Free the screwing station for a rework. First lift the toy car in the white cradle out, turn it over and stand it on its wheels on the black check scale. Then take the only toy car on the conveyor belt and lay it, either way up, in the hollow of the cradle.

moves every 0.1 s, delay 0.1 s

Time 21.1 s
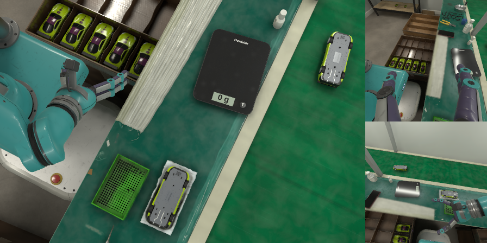C577 R453689320521563575597495477106t500437622i510562623m490562623e391626312

hold
R500503500
R500509500e500509500
R500518500e500518500
R500524500e500523500
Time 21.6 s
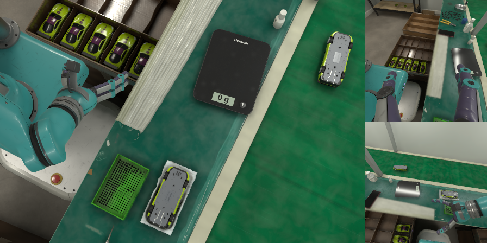C577 R453693320521563575597495477106t500437622i510562623m490562623e391630312

R500526500e501522499
R500525500e501522499
R500521500e500522500
R500515500e498522502
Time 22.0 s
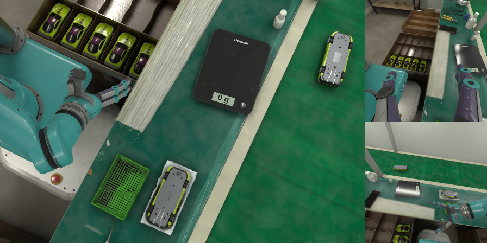C577 R453703320521563575597495477106t500437622i510562623m490562623e392639312

hold
hold
hold
hold
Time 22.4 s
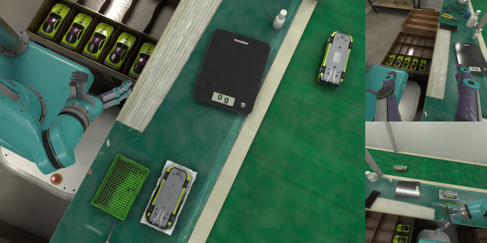C577 R453704320521563575597495477106t500437622i510562623m490562623e391642312

R500501500
R501501497t500505500i500495500m500495500
R505504484499501500500t500512500i500488500m500488500
R509507469499502501500
R513510456499503502500t500510499i500490499m500490499
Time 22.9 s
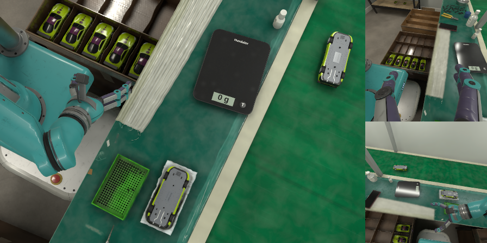C577 R454705316522563574597495476095t500444623i510554624m490554624e395642309

R515512449498504502500t500502501i500499500m500499500
R515513446498504501500t500513502i500489502m500489502
R515513446498504501500t500499500i500498500m500498500
R516514446498504502500t500500498
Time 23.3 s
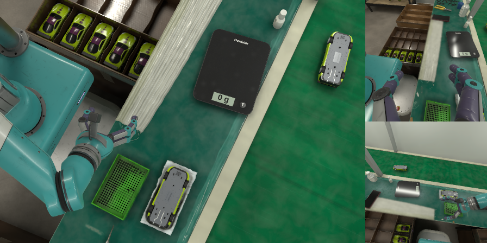C577 R460710296524565572596497472078t500454624i510546624m490546624e405647295

R516514445497504502500t500497499i500501499m500501499
R516513445497504501500t500515500i500489500m500489500
R516512445498504501500t500501500i500501500m500501500
R517513446498504501500
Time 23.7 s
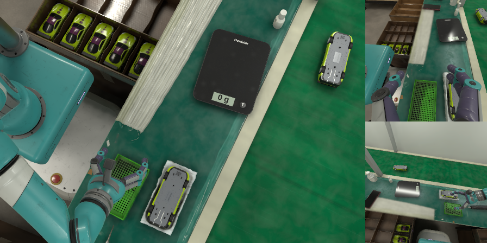C577 R466715273525568569594498467069t500458623i510541624m490541624e414657280

R517514446498504501500i500506499m500506499
R517516447497504501500
R517520451498504501500
R518529465498503501500
